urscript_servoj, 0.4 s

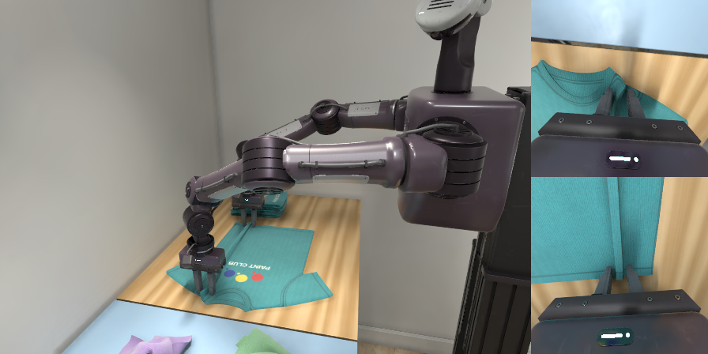R joints 88 13 -127 43 -61 25 32, 635 -212 15, 0 0 -100, 100 9 0, 25. L joints 91 17 -124 58 -61 18 51, 601 175 14, 0 0 -100, 100 9 0, 26. Torso joints 709. Base. Camera 165 847 610, 33 -88 -34, -94 -34 -3
servoj([1.5415, 0.2248, -2.2154, 0.7497, -1.0682, 0.4313, 0.5633]) # right
rq_move(197) # right
servoj([1.5860, 0.2890, -2.1669, 1.0089, -1.0568, 0.3172, 0.8894]) # left
rq_move(196) # left
set_torso([0.709])
set_base([0.000, 0.000, 0.0000])

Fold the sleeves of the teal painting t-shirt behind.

servoj([1.5349, 0.2194, -2.2184, 0.7392, -1.0650, 0.4349, 0.5617]) # right
rq_move(209) # right
servoj([1.5790, 0.2862, -2.1689, 1.0031, -1.0523, 0.3166, 0.8888]) # left
rq_move(210) # left
set_base([0.000, 0.000, 0.0002])
